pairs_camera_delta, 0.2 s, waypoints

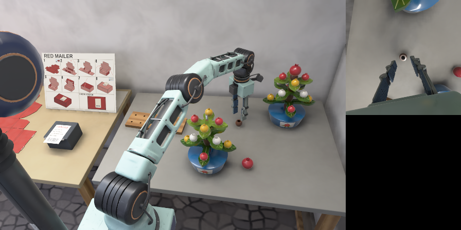R 302 -11 1229, 11 76 65, 46 54 -71, 48. Base. Camera 890, -10 -76 -64

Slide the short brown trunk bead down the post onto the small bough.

position x=+2 y=+10 z=+10 | base forward=+0 left=+0 turn_left=+0.0
